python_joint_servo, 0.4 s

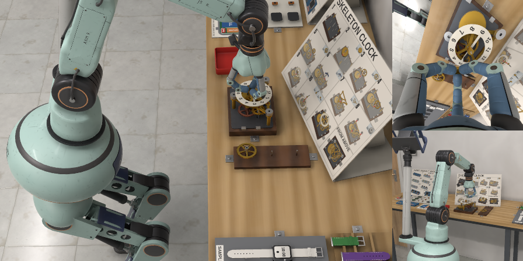R joints 6 4 101 1 64 -5, 424 -41 124, 0 0 -100, 100 -2 0, 7, tips 0 -11 132, 10 6 133, -10 6 132. Torso joints 148. Base. Camera 302 -1231 1315, -2 66 -75, 100 -2 -4
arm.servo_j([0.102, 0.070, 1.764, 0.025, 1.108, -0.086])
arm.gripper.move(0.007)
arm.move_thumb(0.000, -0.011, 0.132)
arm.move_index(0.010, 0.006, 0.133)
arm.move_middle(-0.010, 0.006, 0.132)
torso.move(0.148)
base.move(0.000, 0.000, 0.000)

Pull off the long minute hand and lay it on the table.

arm.servo_j([0.341, 0.044, 1.808, 0.073, 1.103, -0.342])
arm.gripper.move(0.010)
arm.move_thumb(0.000, 0.007, 0.116)
arm.move_index(-0.015, -0.009, 0.106)
arm.move_middle(0.015, -0.008, 0.105)
